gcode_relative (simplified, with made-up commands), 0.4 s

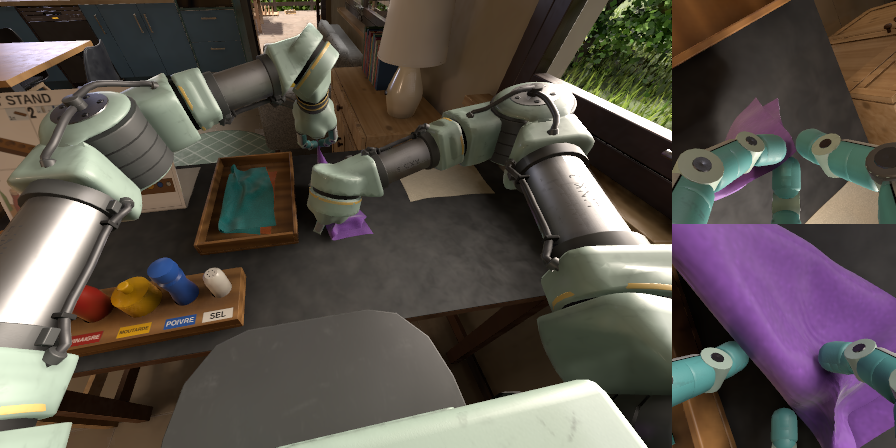R 530 -69 52, 62 -2 -79, -70 -46 -54, 50, tips 0 -33 147, 28 17 147, -29 17 147. L 660 -66 161, 52 -8 -85, 86 4 52, 7, tips 0 17 147, 8 -3 146, -8 -3 146. Base. Head -10 48. Camera 104 -14 479, 65 -12 -75, -17 -98 0

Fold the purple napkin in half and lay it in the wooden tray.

T1 G91 G1 X0.3 Y0.7 Z-4.0 A0.0 B0.0 C0.0 S49.7
T2 G91 G1 X0.0 Y0.0 Z0.0 A0.0 B0.0 C0.0 S0.0
